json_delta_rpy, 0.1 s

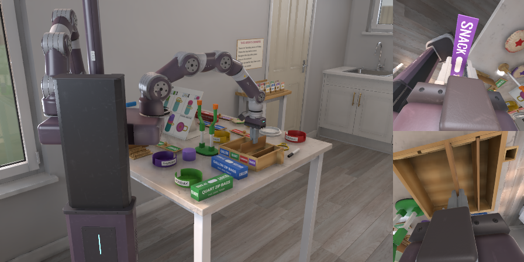R 319 -634 983, 0 0 -100, -72 -69 0, 5. L 354 209 1070, -1 1 -100, 86 -51 -1, 33. Base. Camera -1260 -354 1555, 95 0 -32, 0 -100 0

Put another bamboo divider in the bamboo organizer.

{"right": {"position": {"x": 0.2, "y": 0.2, "z": -10.6}, "grip": 0.00}, "left": {"grip": 0.32}}
